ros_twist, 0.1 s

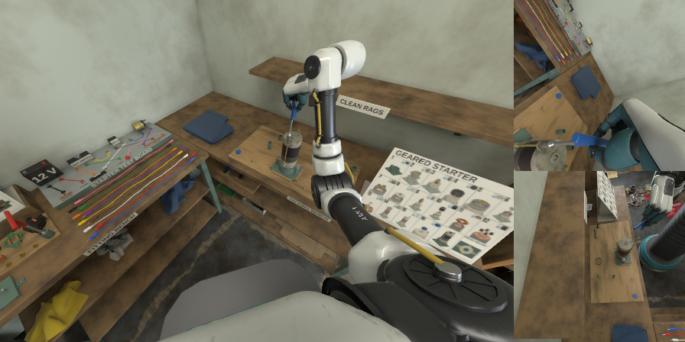R 570 -299 404, 31 -25 -92, 71 70 5, 0, tips 16 36 125, 17 57 126, 7 45 62, -10 43 56, -22 42 51. Base. Head -15 50. Camera 69 -25 724, 62 -17 -77, -27 -96 0

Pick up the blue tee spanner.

twist: {linear: {x: 0.011, y: -0.003, z: -0.009}, angular: {x: 0.00, y: 0.00, z: 0.00}}
gripper: {position: 0.000}
thumb: {thumb_x: 0.000, thumb_y: 0.000, thumb_z: 0.000}
index: {index_x: 0.000, index_y: 0.000, index_z: 0.000}
middle: {middle_x: 0.000, middle_y: 0.000, middle_z: 0.000}
ring: {ring_x: 0.000, ring_y: 0.000, ring_z: 0.000}
little: {little_x: 0.000, little_y: 0.000, little_z: 0.000}
cmd_vel: {linear: {x: 0.000, y: 0.000}, angular: {z: 0.00}}
head: {pan: 0.00, tilt: 0.00}
